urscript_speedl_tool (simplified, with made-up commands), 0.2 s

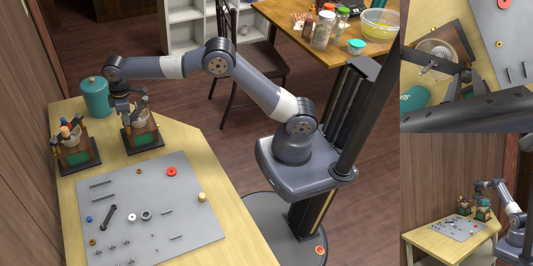R -279 805 866, -1 100 0, 23 1 -97, 23. Base. Camera 977, 0 71 70, 100 1 0

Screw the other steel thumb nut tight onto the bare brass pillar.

speedl(in_tool([0.000, 0.000, 0.000, 0.01, -0.04, 0.06]), a=5)
rq_move(255)
set_base([0.000, 0.000, 0.00])
